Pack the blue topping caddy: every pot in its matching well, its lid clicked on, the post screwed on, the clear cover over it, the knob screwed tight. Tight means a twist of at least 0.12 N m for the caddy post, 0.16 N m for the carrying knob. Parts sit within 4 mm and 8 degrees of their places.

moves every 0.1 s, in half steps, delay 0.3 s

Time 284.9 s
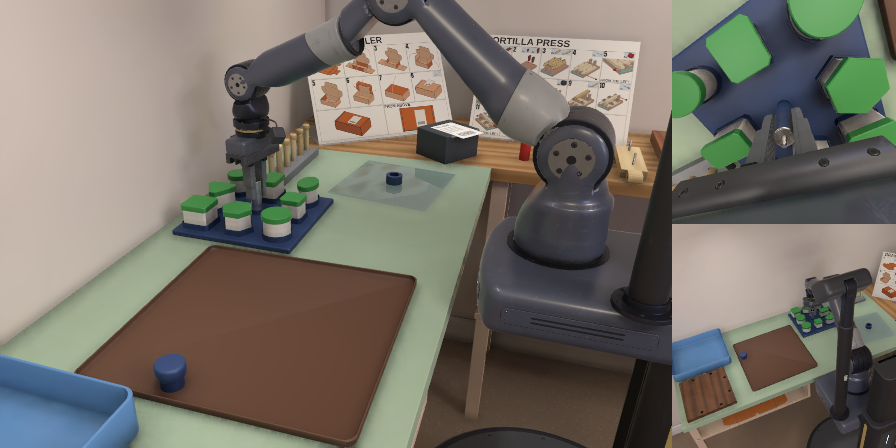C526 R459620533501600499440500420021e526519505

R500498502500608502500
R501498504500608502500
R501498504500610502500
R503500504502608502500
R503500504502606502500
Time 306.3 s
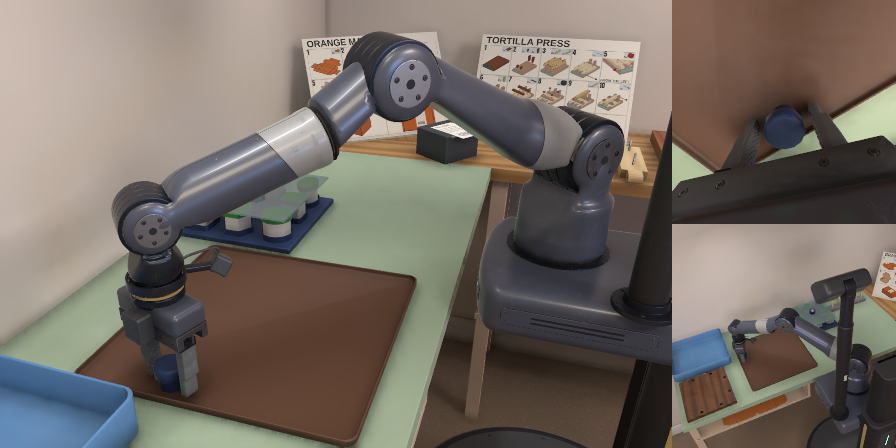C526 R447630405501600500580499440058e517538439

R502498502
hold
hold
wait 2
R502482502
R502464502500498502500
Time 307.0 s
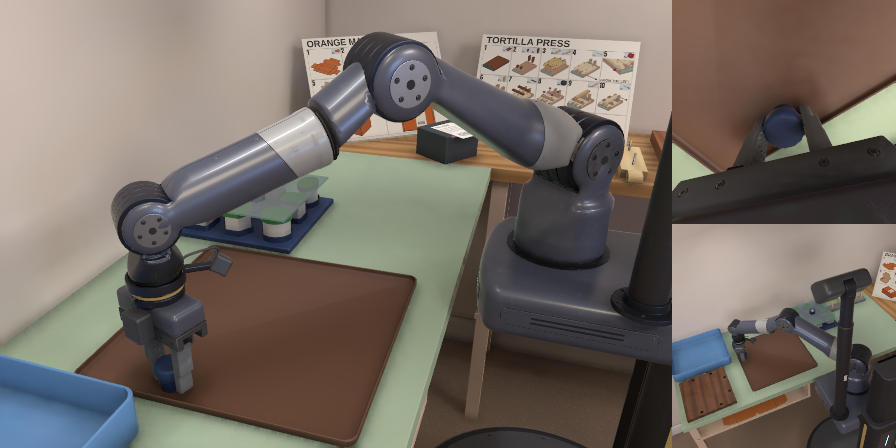C526 R447630405501600500580499440040e517538439

R503440504500488502500
R503420508500476500500
R504404520500470500500
R506404535500468500500
R508422555500468500500
R509450574500470500500
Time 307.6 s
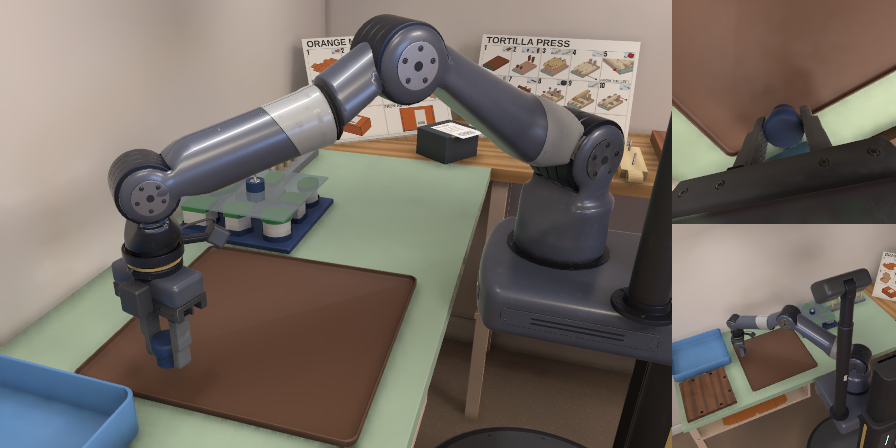C526 R447618405500600500586500448040e519531441

R511472592502468500500
R512488601502466500500
R513496605500466500500
R514496607500466500500
R513496605502466500500
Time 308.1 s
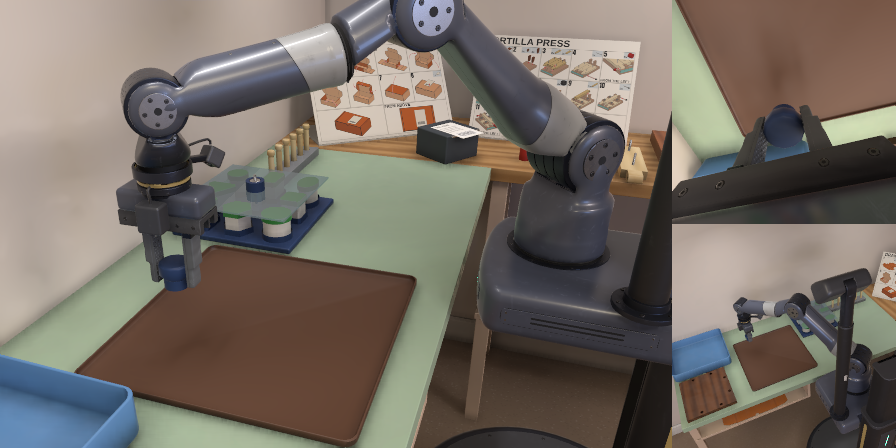C526 R449600422500600500597500476040e525517451

R514496607502466500500
R511496606500466500500
R511494606500466500500
R514496607502466500500
R514496607502466500500
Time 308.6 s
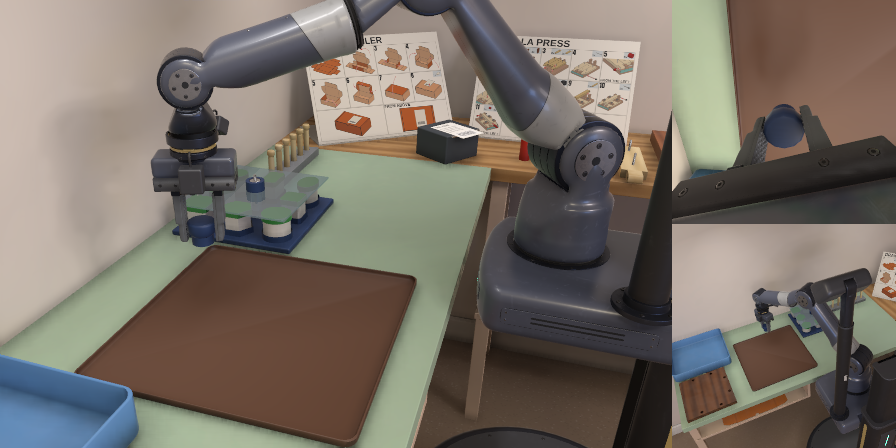C526 R451600451500600500600500509040e529509465

R514496607500466500500
R514496607500466502500
R514496607502464502500
R513494605502466500500
R514494607500466500500
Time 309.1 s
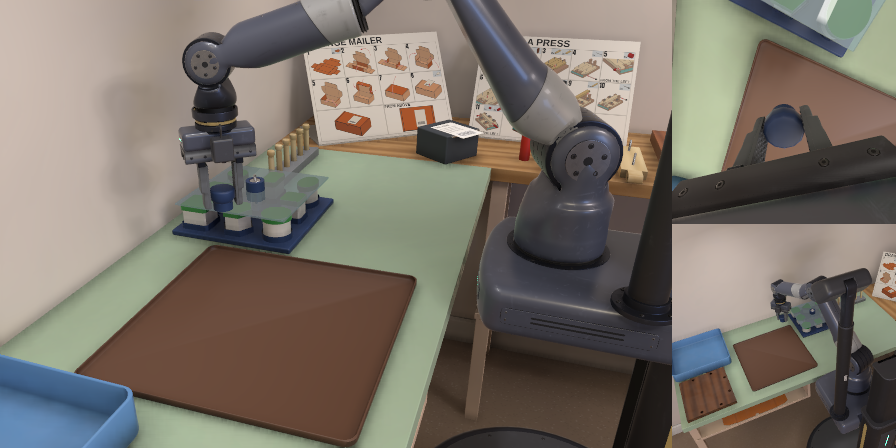C526 R454599480500600500591500541040e531506478

R513496603500466500500
R513496605502466500500
R513498603502470500500
R511506594500482500500
R511512581
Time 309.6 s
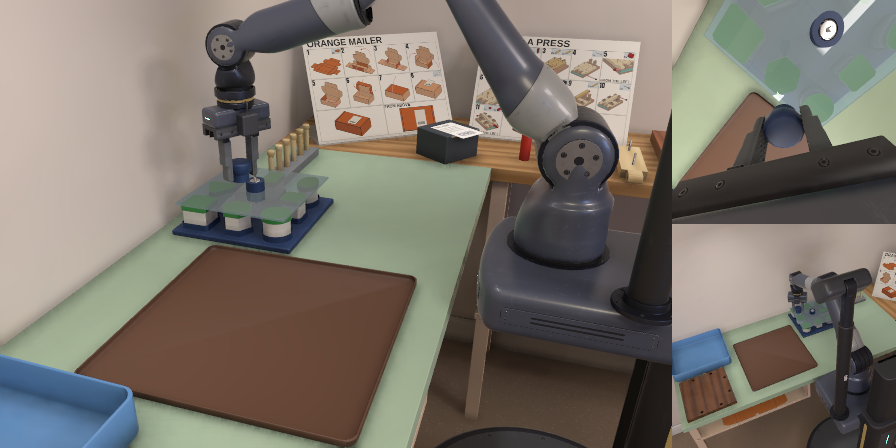C526 R457599506500600500575500566040e533506491

R508518553
R505520528502500502500
R503514508
R502502502
hold
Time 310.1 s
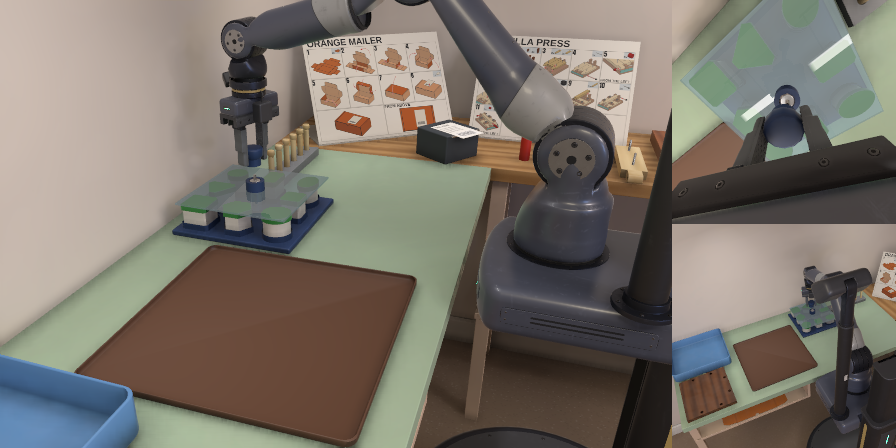C526 R459601532500600500563500578040e532511502

hold
R502508500
R502518498
R502520498
R502516500
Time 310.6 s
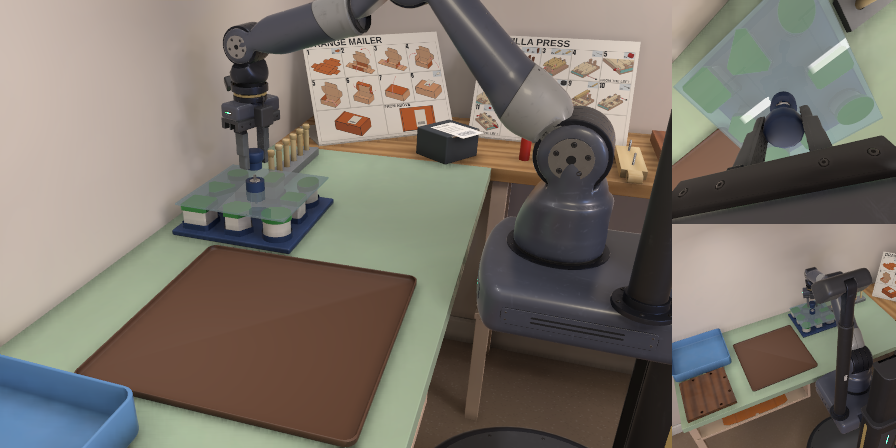C526 R459603534500600501562500578040e531512502

R502514500
R502514500
hold
hold
R502502500500544500500
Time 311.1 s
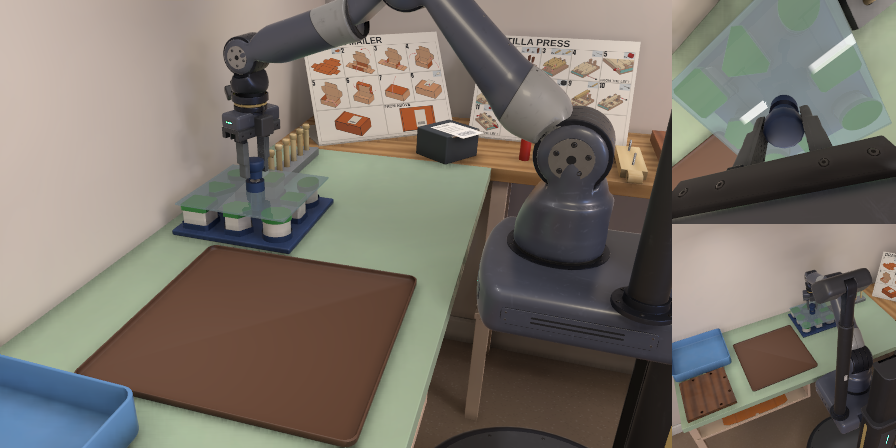C526 R459608533500600501562500578040e530513503

R502502500498590500500
R502502500498608500500
R500502500500610500500
R500502500500610502500
R502502500500610502500
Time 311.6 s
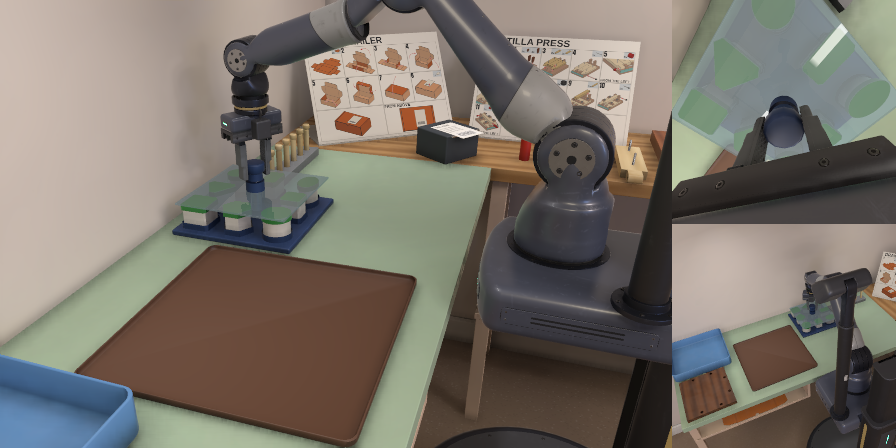C526 R459609533500600501584500554040e530514503

R500502502498610502500
R500502502498610502500
R500502502500608502500
R502502502500608502500
R502502502500608502500
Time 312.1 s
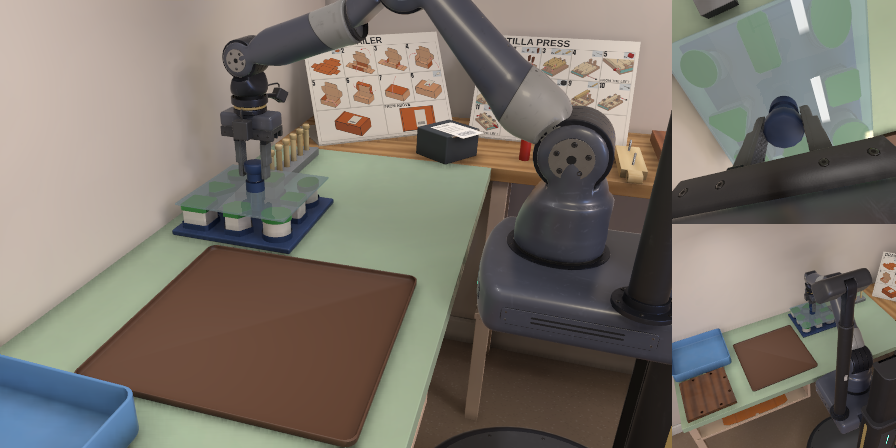C526 R459609533501600500589499455040e529514503

R502502502500610500500
R502502502500610500500
R502502502500610500500
R502502502500608500500
R502502502500610500500
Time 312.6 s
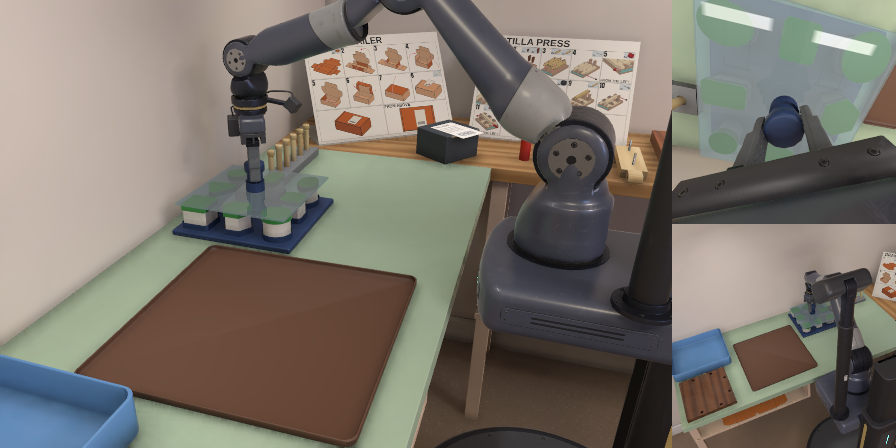C526 R459609533501600500508500400040e529514503

R502502502500610502500
R502502500500612502500
R502502500500610500500
R502502500498608500500
R502502500498608502500
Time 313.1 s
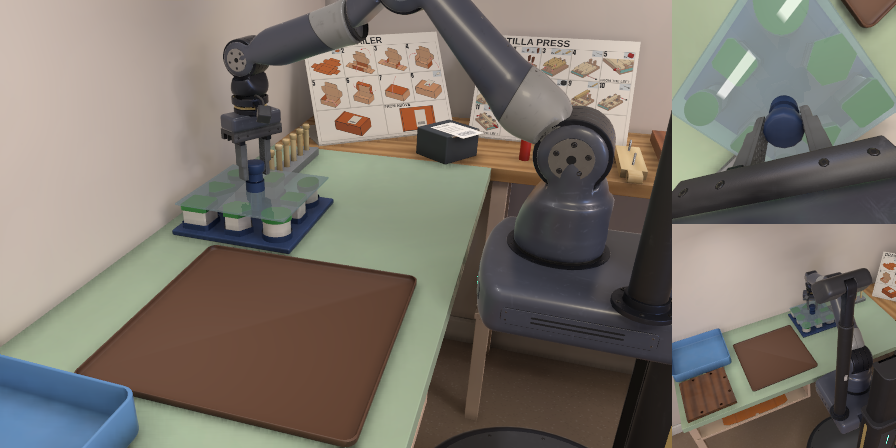C526 R459609533500600499419500442040e529514503

R502502500500608502500
R502502500500608500500
R502502500498610502500
R502502500500610502500
R502502500500610500500
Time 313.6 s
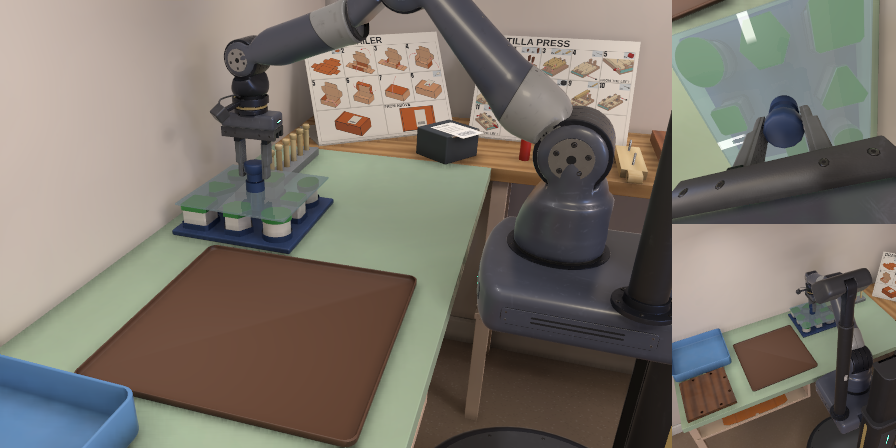C526 R459609533500600500408500539040e529514503

R502502500500608500500
R502502500500602500500
R502502500500564500500
hold
R502502500500504502500
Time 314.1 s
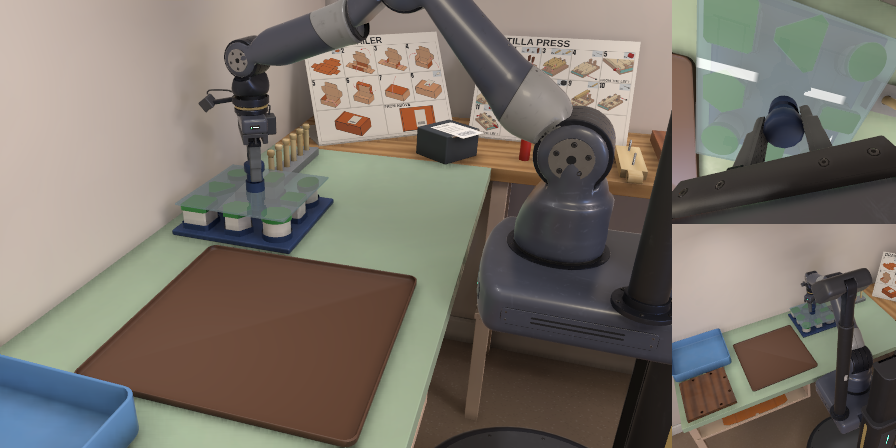C526 R459609533500600500486500599040e530514503

hold
hold
R502502500500500500511
hold
hold
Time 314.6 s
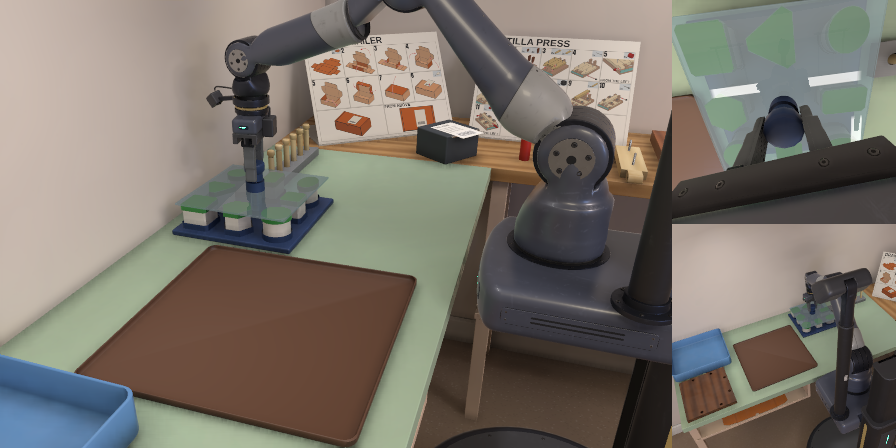C526 R459609533499600500514500599040e530513503

hold
R502496502500494500500
R502496502500456500500
R502498500500414500500
R502498500500394500500
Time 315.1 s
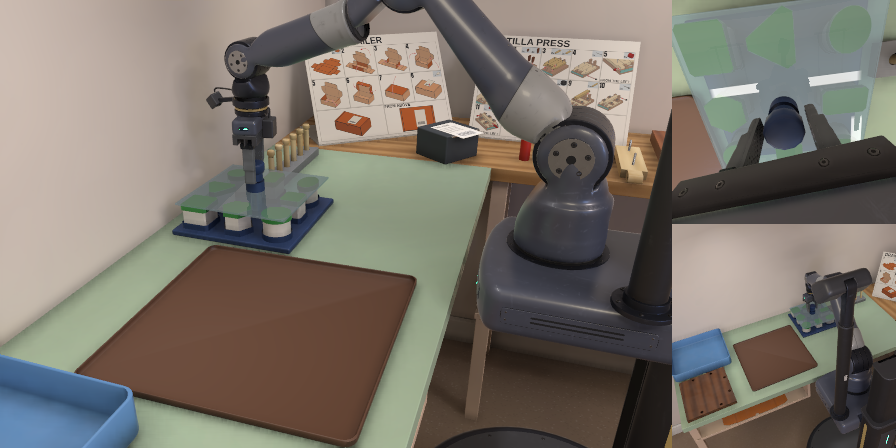C526 R459610533499600500514500599051e530514503

R502498500500392500500
R502498500500392500500
R502498500500392500500
R502498500500392500500
R504498499500392500500
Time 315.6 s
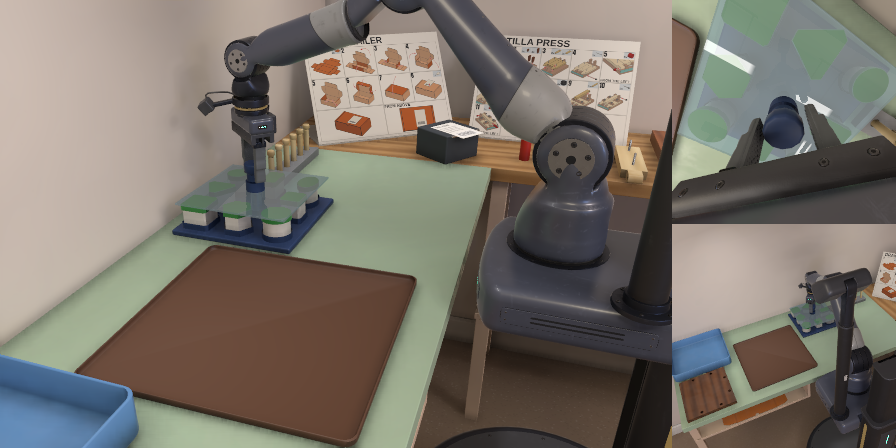C526 R459609533500600500444500583051e530514503

R504498499500392500500
R502498502500392500500
R502498502500394500500
R502498500500394500500
R502498500500392502500
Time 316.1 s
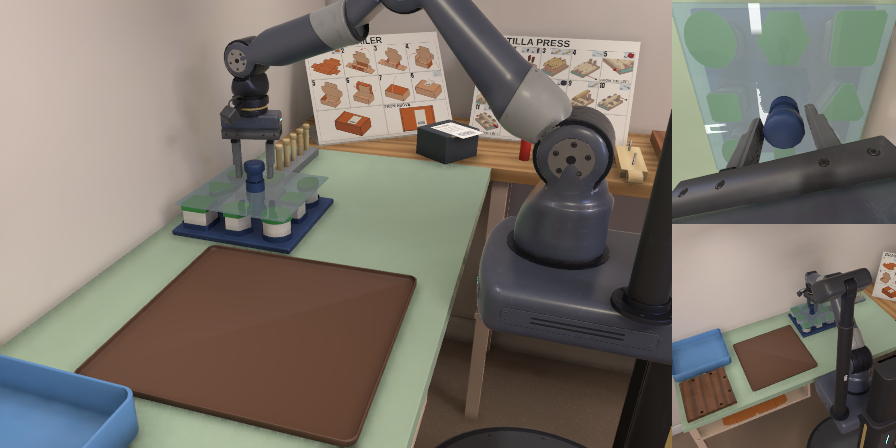C526 R459609533500600499400500493051e529514503

R502498500502392502500
R502498500502392500500
R502498500500392500500
R502498500500392500500
R502498502500392500500
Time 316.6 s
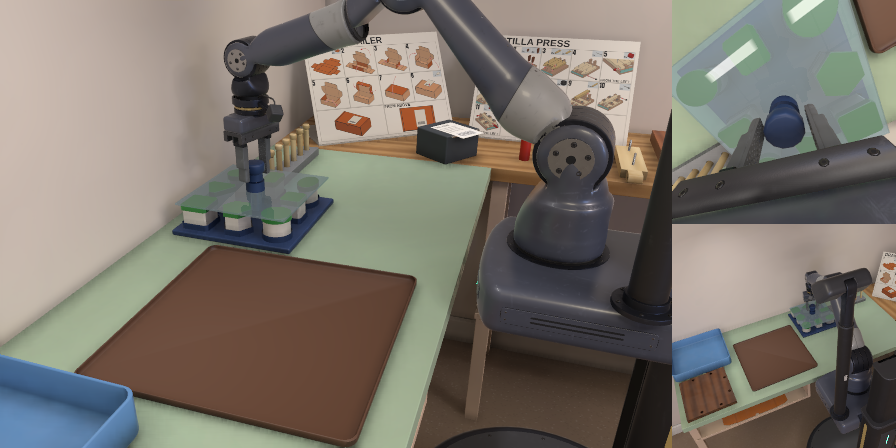C526 R459609533500600500454500411051e529514503

R502498500502392500500
R502498500502394500500
R502498500500392500500
R502498500500392500500
R502498500500392500500
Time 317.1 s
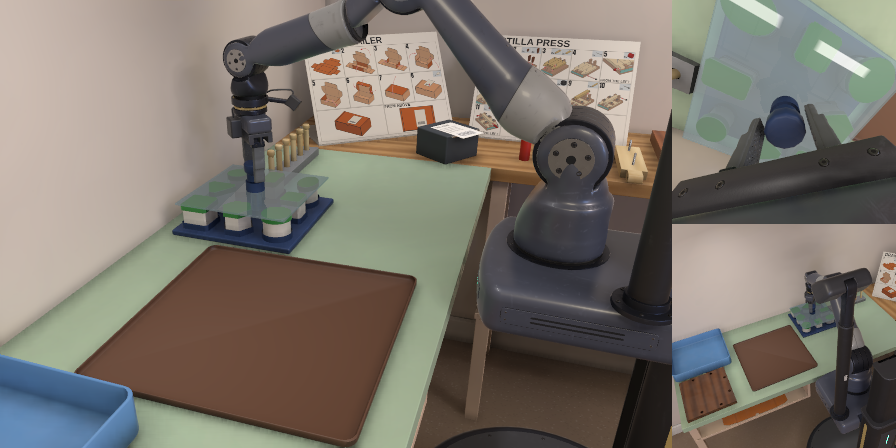C526 R459609534501600500552500414051e529514503

R504498499500392500500
R504498501500392500500
R502496502502392502500
R502498500502392502500
R502498500500398500500
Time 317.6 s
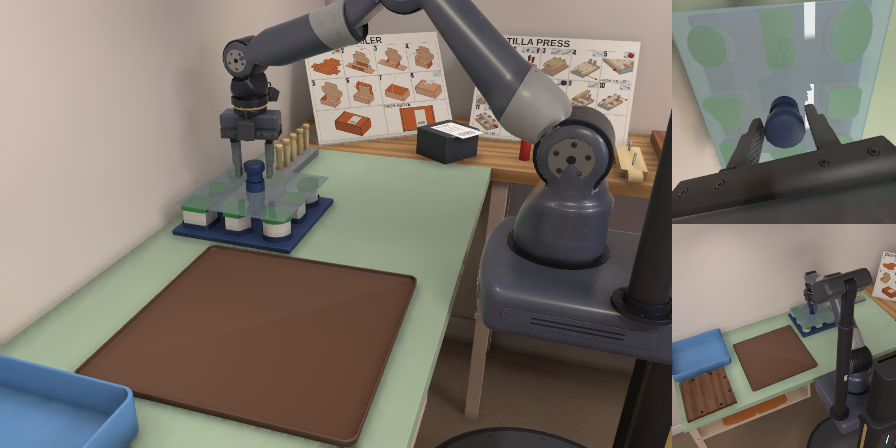C526 R459609533501600500600499500051e529514503

R502498500500438500500
R502498500500478500500
hold
R502500500500500500476
hold
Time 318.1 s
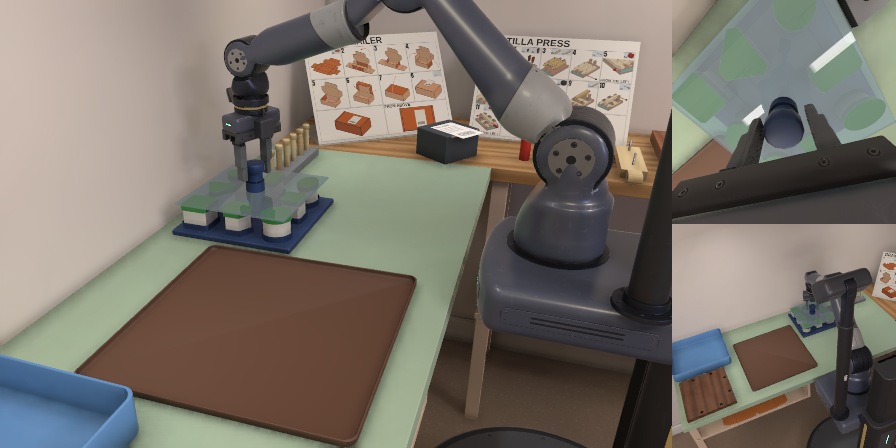C526 R459609534500600501564500577051e530514503

R502498500
hold
R502498502500508500500
R502498502500546500500
R502498502500588500500
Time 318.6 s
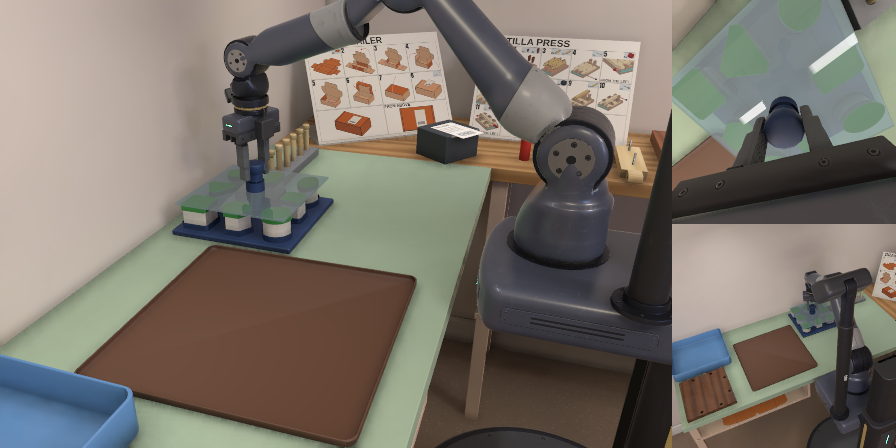C526 R459609533500600501562500578040e530514503

R502498500500604500500
R502498500500606500500
R502498500500608502500
R502498500500608502500
R502498500498606500500
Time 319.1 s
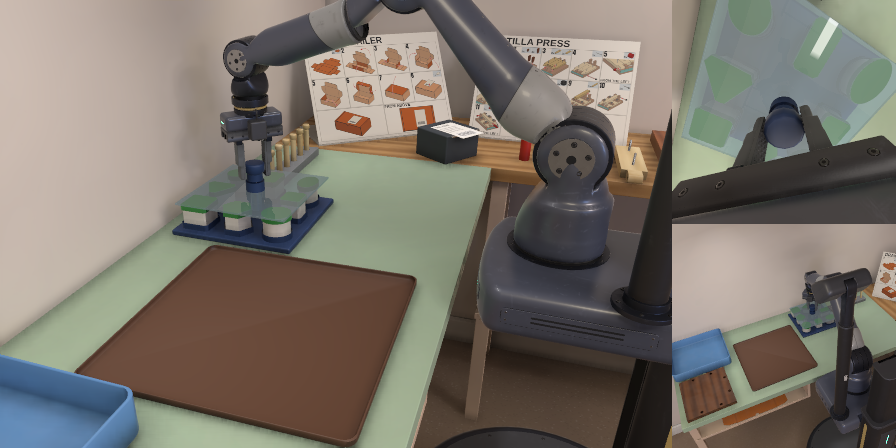C526 R459609533500600501594499534040e529514503

R502498500498606502500
R502498500500608502500
R502498500500608502500
R500498500500608502500
R500498502500608502500
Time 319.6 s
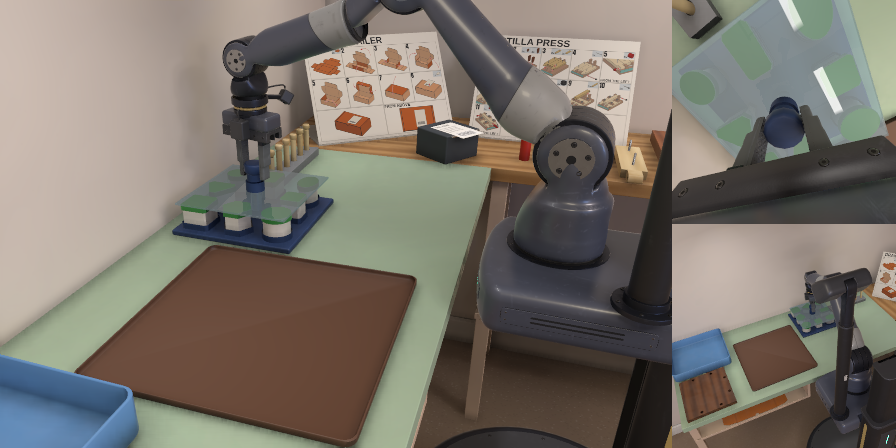C526 R459609533501600500584499446040e529514503

R500498502500608502500
R500498502500608502500
R500498502500608502500
R500498502500608502500
R500498502500608502500
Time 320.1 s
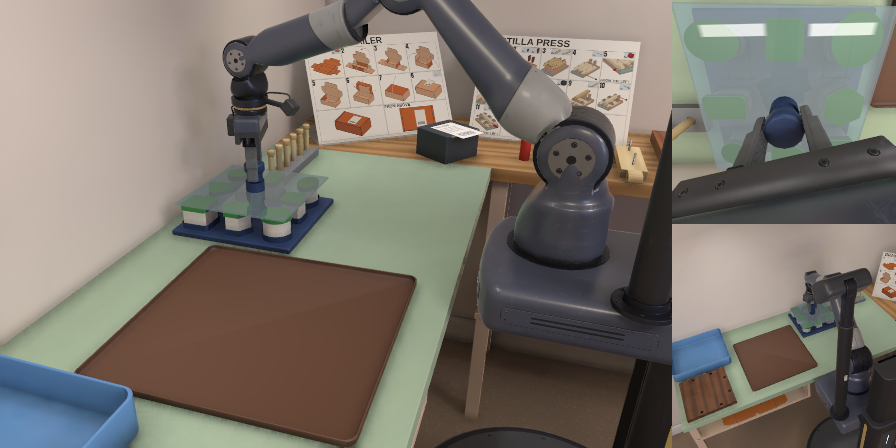C526 R459609533501600499487500401040e529514503

R500498502500608502500
R500498502500608502500
R500498502500608502500
R502498502500608502500
R502498502500608502500
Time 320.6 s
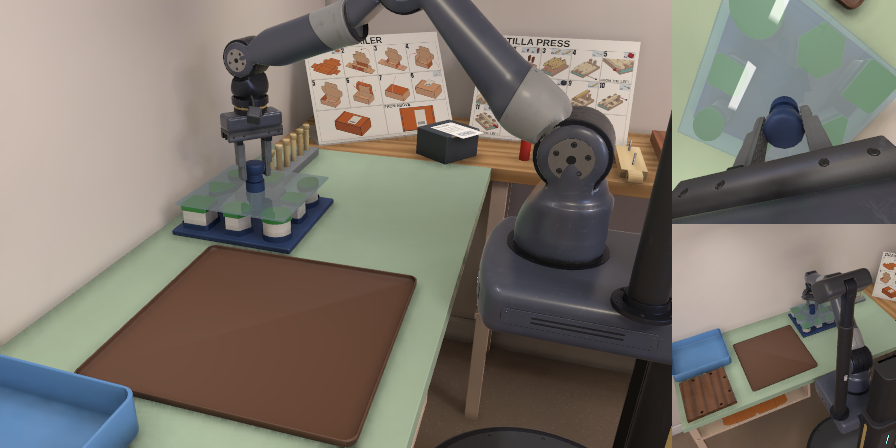C526 R459609533501600499408500460040e529514504

R502498502500608500500
R502498502500610500500
R502498502500608502500
R502498502500606502500
R502498502500608500500
